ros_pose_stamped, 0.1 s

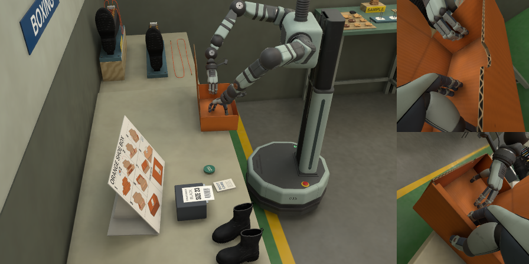R 483 57 825, 1 -9 -100, -7 99 -9, 13, tips 16 34 103, 19 59 106, 3 60 105, -11 60 102. L 453 239 793, 1 0 -100, -74 68 -1, 81, tips 13 6 103, 17 -89 104, 3 -95 104, -10 -90 102. Base. Camera 481 1931 1890, 4 -81 -58, -100 -4 -1
right_pose: {position: {x: 0.4829, y: 0.0568, z: 0.8248}, orientation: {x: -0.037, y: 0.998, z: -0.047, w: 0.001}}
right_gripper: {position: 0.0133}
right_thumb: {thumb_x: 0.0161, thumb_y: 0.0337, thumb_z: 0.1033}
right_index: {index_x: 0.0190, index_y: 0.0590, index_z: 0.1060}
right_middle: {middle_x: 0.0030, middle_y: 0.0600, middle_z: 0.1051}
right_ring: {ring_x: -0.0112, ring_y: 0.0599, ring_z: 0.1020}
left_pose: {position: {x: 0.4529, y: 0.2390, z: 0.7928}, orientation: {x: -0.402, y: 0.915, z: -0.002, w: 0.006}}
left_gripper: {position: 0.0806}
left_thumb: {thumb_x: 0.0131, thumb_y: 0.0063, thumb_z: 0.1033}
left_index: {index_x: 0.0174, index_y: -0.0893, index_z: 0.1041}
left_middle: {middle_x: 0.0026, middle_y: -0.0951, middle_z: 0.1044}
left_ring: {ring_x: -0.0104, ring_y: -0.0897, ring_z: 0.1021}
base: {forward: 0.0000, left: 0.0000, turn_left: 0.000}

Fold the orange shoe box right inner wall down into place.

right_pose: {position: {x: 0.4861, y: 0.0570, z: 0.8246}, orientation: {x: -0.035, y: 0.999, z: -0.003, w: -0.001}}
right_gripper: {position: 0.0000}
right_thumb: {thumb_x: 0.0177, thumb_y: 0.0603, thumb_z: 0.0884}
right_index: {index_x: 0.0170, index_y: 0.0381, index_z: 0.0990}
right_middle: {middle_x: 0.0034, middle_y: 0.0518, middle_z: 0.1023}
right_ring: {ring_x: -0.0103, ring_y: 0.0565, ring_z: 0.1013}
left_pose: {position: {x: 0.4492, y: 0.2419, z: 0.7824}, orientation: {x: -0.403, y: 0.915, z: 0.002, w: -0.001}}
left_thumb: {thumb_x: 0.0123, thumb_y: 0.0056, thumb_z: 0.1032}
left_index: {index_x: 0.0174, index_y: -0.0899, index_z: 0.1043}
left_middle: {middle_x: 0.0036, middle_y: -0.0906, middle_z: 0.1054}
left_ring: {ring_x: -0.0104, ring_y: -0.0899, ring_z: 0.1021}
